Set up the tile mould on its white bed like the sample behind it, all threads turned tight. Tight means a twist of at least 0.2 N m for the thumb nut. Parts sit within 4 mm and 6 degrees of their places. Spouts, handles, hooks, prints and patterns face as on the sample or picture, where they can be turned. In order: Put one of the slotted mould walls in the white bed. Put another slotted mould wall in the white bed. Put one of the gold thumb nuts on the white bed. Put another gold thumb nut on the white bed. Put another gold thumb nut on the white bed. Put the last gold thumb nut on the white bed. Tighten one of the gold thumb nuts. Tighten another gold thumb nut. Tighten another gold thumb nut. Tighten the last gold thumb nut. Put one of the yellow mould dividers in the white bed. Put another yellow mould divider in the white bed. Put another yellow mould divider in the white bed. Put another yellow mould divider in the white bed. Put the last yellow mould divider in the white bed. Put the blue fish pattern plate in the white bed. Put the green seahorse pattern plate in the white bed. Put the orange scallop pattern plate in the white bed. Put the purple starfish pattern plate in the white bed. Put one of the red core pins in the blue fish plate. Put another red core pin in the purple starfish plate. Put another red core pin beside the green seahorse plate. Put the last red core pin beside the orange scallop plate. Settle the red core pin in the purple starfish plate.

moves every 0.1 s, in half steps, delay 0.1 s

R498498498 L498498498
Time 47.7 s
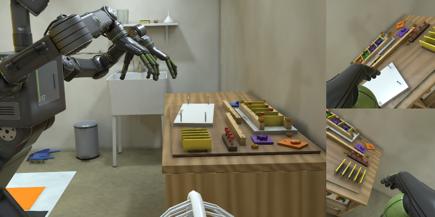C512 R481536570499600500598501483096t515488623i521606624m504606625r487607622l472604602e443499500 L500550673499600500401499517096t515512623i521394624m504394625r487393622l472396602e421542710

hold
R496502499502500502500 L498496498
R492506500506502507500
R486510501508502510500
R482514502514504515500e500508492
R479518505517504521500e500510490
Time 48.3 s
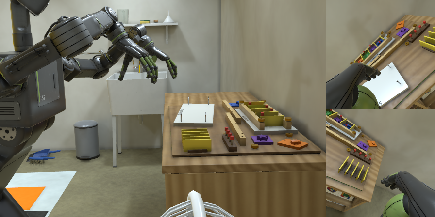C512 R479538571493600505598508482096t515488623i521606624m504606625r487607622l472604602e443501499 L500550673499600500401499517096t515512623i521394624m504394625r487393622l472396602e421542710

R475518506520506524500e501516487
R469520509523508528500e503522485
R464520512526510533500e502524483
R460516513531512538500e502528481
R456512514534514542500e499530478
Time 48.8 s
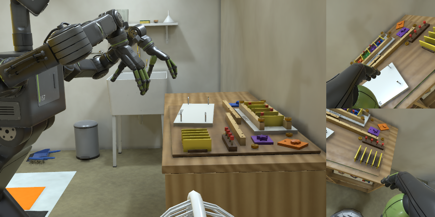C512 R470544575465589530589542479096t515488623i521606624m504606625r487607622l472604602e443507493 L500550673499600500401499517096t515512623i521394624m504394625r487393622l472396602e421541710

R453504517535516545500e499534478
R453496519536518551500e499538478
R453486519539520555500e497538476
R455474518540522559500e491534471
R460462515541524563500e490534472
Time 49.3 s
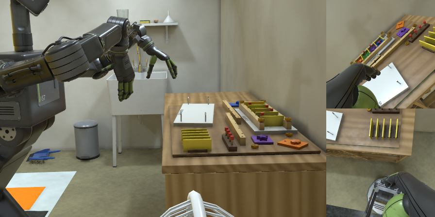C512 R458542582441553561559580487096t515488623i521606624m504606625r487607622l472604602e442515488 L500550673499600500401499517096t515512623i521394624m504394625r487393622l472396602e421542710

R470450513541526565500e487536470
R479436509542528568500e485536471
R491426504541530571500e483530471
R504418499541530571500e481526471
R519410494541532573500e480516474
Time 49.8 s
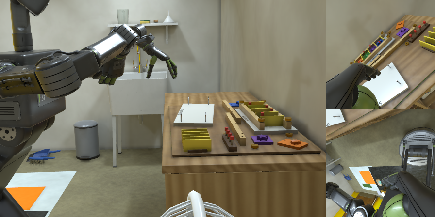C512 R453523586449487585499599515096t515488623i521606624m504606625r487607622l472604602e438524479 L500550673499600500401499517096t515512623i521394624m504394625r487393622l472396602e421541710

R534408486539534573500e475508471
R549408479537536574500e475504473
R561412472536538576500e473498473
R574424463534540578500e472492474
R584438454532540579500e470486474
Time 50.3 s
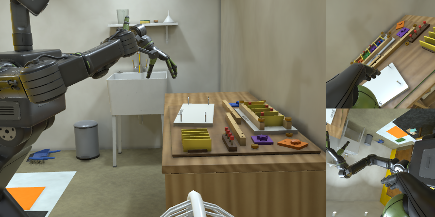C512 R469497581507440579450567555096t515488623i521606624m504606625r487607622l472604602e431525471 L500550673499600500401499517096t515512623i521394624m504394625r487393622l472396602e421541710

R592456446530542579500e470486476
R599476437527542584500e470488478
R600500426528542588500e471488480
R598524418527544592500e468488478
R591550412525544595500e471488482
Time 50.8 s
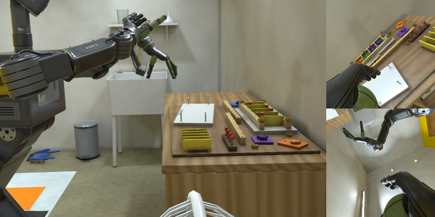C512 R499492563578458546451503587096t515488623i521606624m504606625r487607622l472604602e423522465 L500550673499600500401499517096t515512623i521394624m504394625r487393622l472396602e421542710

R576570411525542595500
R557582415525540591500
R537588418524538587500e481494490
R520592424523538583500e484496491
R503594430522536579500e486496493
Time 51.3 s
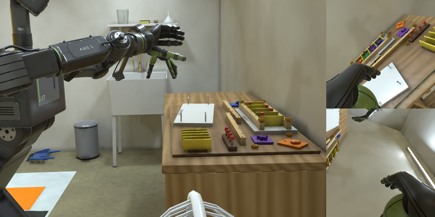C512 R516516538594532510504459591096t515488623i521606624m504606625r487607622l472604602e416518461 L500550673499600500401499517096t515512623i521394624m504394625r487393622l472396602e421541710

R490586437521536573500e486494493
R477580444517534568500e488494494
R466572450516530564500e489492496
R459564456515528558500e489492496
R457556463512526555500
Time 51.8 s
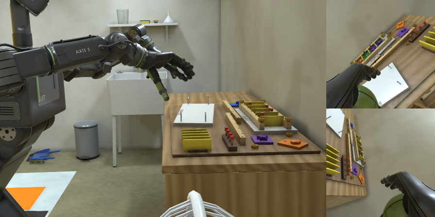C512 R510541523555583497557465574096t515488623i521606624m504606625r487607622l472604602e412517459 L500550673499600500401499517096t515512623i521394624m504394625r487393622l472396602e421541710

R456546469511524549500
R455538475508522543500
R458530479506520538500
R461524482507516531500
R466518485506512527500
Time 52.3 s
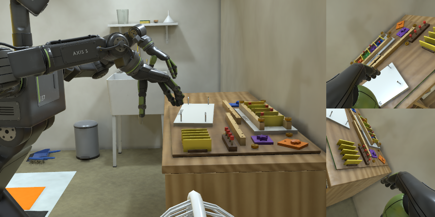C512 R497553516516599498582488557096t515488623i521606624m504606625r487607622l472604602e410516458 L500550673499600500401499517096t515512623i521394624m504394625r487393622l472396602e421541710

R471514490503510522500
R478508493502508516500
R487504495502504510500
R493500497501502504500
hold
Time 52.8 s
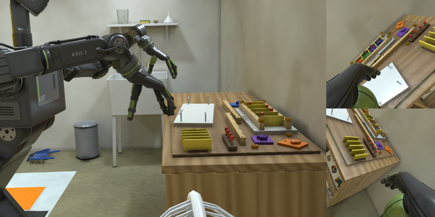C512 R491556514500600500586500550096t515488623i521606624m504606625r487607622l472604602e409517458 L500550673499600500401499517096t515512623i521394624m504394625r487393622l472396602e421541710

R498498498
Re498494500
hold
B501501502
B504503507
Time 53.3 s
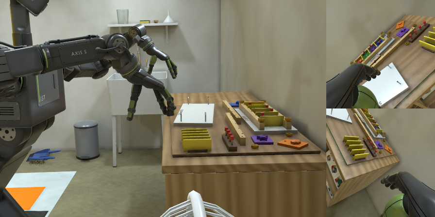C512 R491556514500600500586500550096t515488623i521606624m504606625r487607622l472604602e409516458 L500550673499600500401499517096t515512623i521394624m504394625r487393622l472396602e421541710

B509506516
B513509525
B518512533
B522515540
B526519547
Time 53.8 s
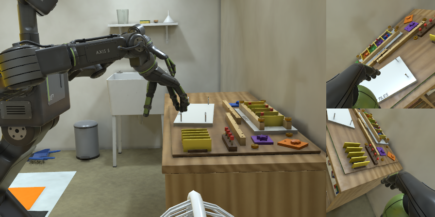C512 R504556527500600500582500558096t515488623i521606624m504606625r487607622l472604602e424516463 L498549686499600500400499509096t515512623i521394624m504394625r487393622l472396602e418541716

B529522554
B532524560
B534526566
B536528570
B539530574
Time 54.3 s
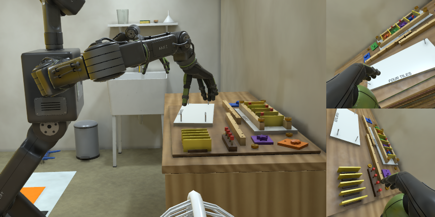C512 R532556568500600500567500574096t515488623i521606624m504606625r487607622l472604602e466516486 L491550722499600500401499486096t515512623i521394624m504394625r487393622l472396602e407541732

B541531578
B542532580
B542533581
B542533582
B542533582
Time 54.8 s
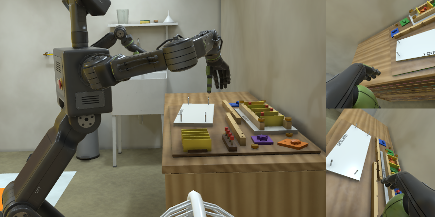C512 R554556630500600500542500591096t515488623i521606624m504606625r487607622l472604602e514516532 L469550765499600499410499457096t515512623i521394624m504394625r487393622l472396602e386541750

B542533581
B541532578
B539530575
B538528572
B536527568
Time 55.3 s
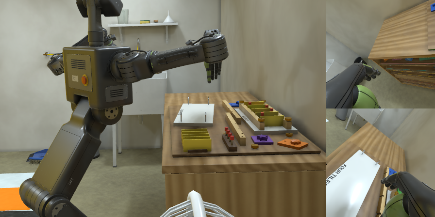C512 R556556696500600500513500599096t515488623i521606624m504606625r487607622l472604602e547516591 L435550800500600499426499433096t515512623i521394624m504394625r487393622l472396602e359541760

B533525562
B529522556
B526519550
B523517543
B519514535
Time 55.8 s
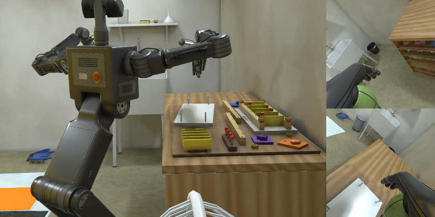C512 R544556743500600500491500600096t515488623i521606624m504606625r487607622l472604602e560516641 L404550818500600499443499418096t515512623i521394624m504394625r487393622l472396602e338541763

B515510527
B510507520
B506504511
hold
hold
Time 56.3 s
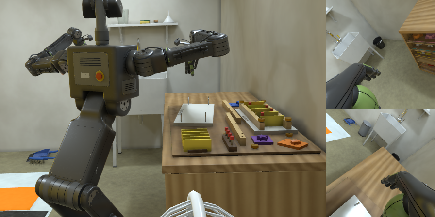C512 R538556759500600500483500599096t515488623i521606624m504606625r487607622l472604602e562516662 L392550823500600499449499414096t515512623i521394624m504394625r487393622l472396602e329541762

hold
hold
hold
hold
hold
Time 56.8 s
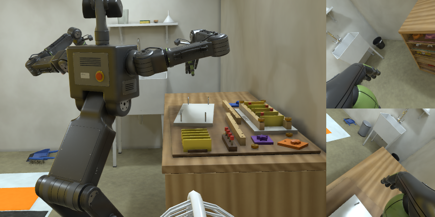C512 R538556759500600500483500599096t515488623i521606624m504606625r487607622l472604602e562516662 L393550823500600499449499414096t515512623i521394624m504394625r487393622l472396602e330541763

hold
R511486487500494500500t500503501i500497501m500496500r500497500l500498501
R523476474500486500500t500512501i500488501m500488500r500488500l500491505
R540478458500476500500m500488500r500488500
R555488445500470500500t500513500i500488500m500488500r500489500
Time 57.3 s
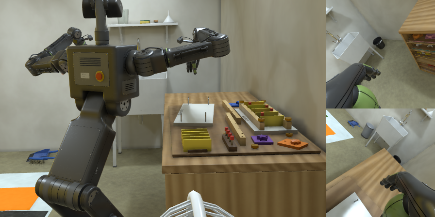C512 R542553755500600500476500597088t515495625i521597626m504599625r488599622l472599605e562516660 L392550823500600499449499414096t515512623i521394624m504394625r487393622l472396602e330541763

R561494441500466502500t500511500i500489500m500488500r500488500l501489503
R559498442500464502500t500513500i500488500m500488500r500488500l501489502
R557500444500464500500t500514500i500489500m500488500r500488500l500488501
R554500447500464500500t500512500i500489500m500488500r500488500l500491499
R552498449500464500500t500510500i500488500m500488500r500488500l499490499e501502494
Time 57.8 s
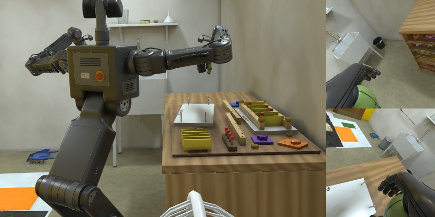C512 R558553740500600501447499585051t515514624i521580626m504580625r488581622l473582609e563522650 L393550823500600499449499414096t515512623i521394624m504394625r487393622l472396602e330541763

R550498450498464498500t500509500i500487500m500488500r500488500l500488500e500500498
R550496450500464498500t500509500i500494500m500495500r500495500l500494500e501500506
R550500450500464500500t500503500i500495500m500495500r500495500l500495500e499498506
R548498450500464500500t500503500
R548500450498464498500t500502499i500496499
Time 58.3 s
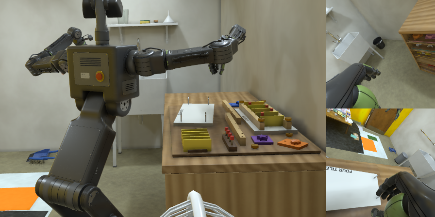C512 R572553727499600501422499562027t515526625i521567626m504568625r488568622l472570609e563522649 L393550823500600499449499414096t515512623i521394624m504394625r487393622l472396602e330541763

R545516455498464498500t501510498i500494499m500497499
R539534463500464500500t500501500i500501500m500499500
R530550471500464500500
R521560477498464498500m500501500
R514568482500464498500i500501500
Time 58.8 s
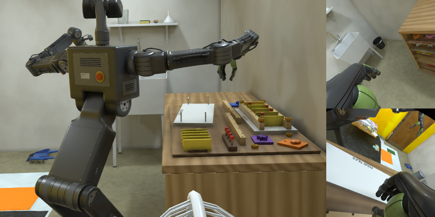C512 R582561717499600501405499532022t515529624i521565625m504565625r488567622l472569609e563524654 L393550823500600499449499414096t515512623i521394624m504394625r487393622l472396602e330542763

R510574488500464500500
R506578492500464500500e501518531
R505576495500468500500
R501560496500476500500
R499542496500484500500
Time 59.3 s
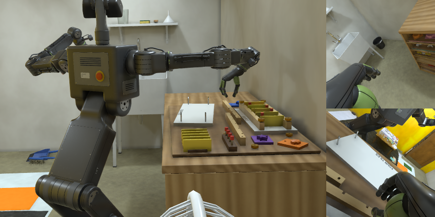C512 R585582714499600500400499501023t515528624i521566625m504566625r488567622l472569609e563530661 L393550823500600499449499414096t515512623i521394624m504394625r487393622l472396602e330541763

R500526498500490498500
R500518498500492498500
R500514498500494500500
R500512498500496500500
hold
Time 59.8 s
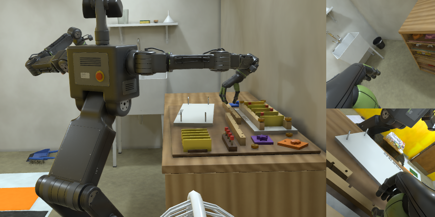C512 R585589714499600500400499492023t515528624i521566625m504566625r488567622l472569609e563533664 L393550823500600499449499414096t515512623i521394624m504394625r487393622l472396602e329541763

hold
R498498498
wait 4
R500498498
hold
R499496496
hold
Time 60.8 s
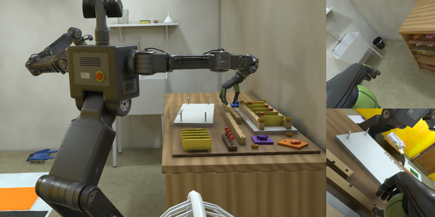C512 R585589714500600500400500492023t515528624i521566625m504566625r488567622l472569609e563534664 L393550823500600499449499414096t515512623i521394624m504394625r487393622l472396602e330541763

hold
hold
R498510500502498500500
R498522502
R500522502
R500516500
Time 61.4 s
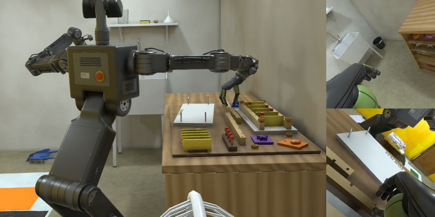C512 R585592714500600500400500491023t515528624i521566625m504566625r488567622l472569609e563535665 L393550823500600499449499414096t515512623i521394624m504394625r487393622l472396602e330541763

R500514498
R500514498
R498512498
R496510499
R495508497t500501500
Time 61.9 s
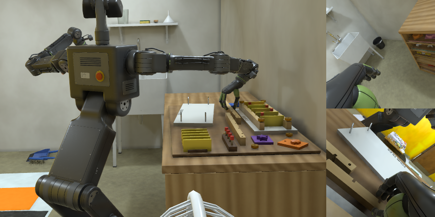C512 R585597715500600500400500491024t515527624i521566625m504566625r488567622l472569609e563537665 L393550823500600499449499414096t515512623i521394624m504394625r487393622l472396602e330541763

R495508497
R495508497t500502500
R496508499t500501500i500495500m500496500r500495500l500495500
R498506498
R498504498i500495500m500496500r500495500l500495500
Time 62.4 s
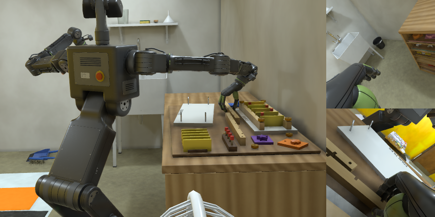C512 R584599714500600500400500491023t515527625i521565625m504565625r488566622l472568609e563538665 L393550823500600499449499414096t515512623i521394624m504394625r487393622l472396602e329541763

Ri500496500m500496500r500496500l501495500
Rt501515496i500494498m500498499r500495500l501495500
Rt503529490i499487495m500495498
Rt505539482i499481491m500493496l500498500
Rt504535483i499480491m500492496r501493497
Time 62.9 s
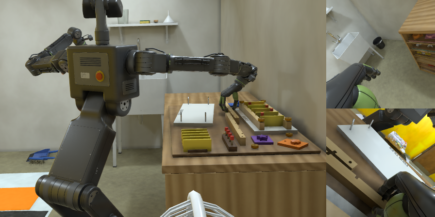C512 R584600714500600500400500491015t515530624i521561625m504560625r487559622l473560609e563538664 L393550823500600499449499414096t515512623i521394624m504394625r487393622l472396602e329541763

Rt504535484i499477491m501490496l500498500
Rt503534485
R500494498t503532485i499478491
R500480498t502530487i499482493m500492497r500495498
R498462498t501527489i498484493m500493497
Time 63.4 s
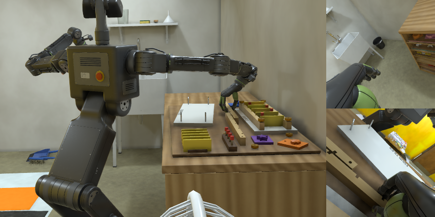C512 R584600714500600500400500491014t516531624i522561626m505560625r488558622l473558609e563538665 L393550823500600499449499414096t515512623i521394624m504394625r487393622l472396602e329541763

R498456498t500525491i496486495m500494498r500496498e501478494
R498460498t500522492i497486495m500495498
R500474498t500521493r501497499
Rt499520493
Rt499519494i500486495
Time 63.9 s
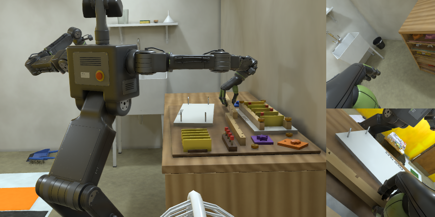C512 R583591714500600500400500491015t516531624i521561626m504560625r487557621l473557609e563534663 L393550823500600499449499414096t515512623i521394624m504394625r487393622l472396602e329541762

Rm500496498
R498494498t500521493m500495498
R496482499
R491466498500502500500
R476452495500504502500t500523492i499486495
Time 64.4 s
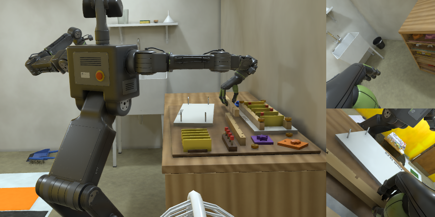C512 R583590714500600500400500491015t516530624i522560626m504559625r488558622l473557609e563534663 L393550823500600499449499414096t515512623i521394624m504394625r487393622l472396602e329541762

R455446492500506502500
R430458489500508500500
R413478485500508500500
R411492485500508502500
R419500487501506504500e495498458
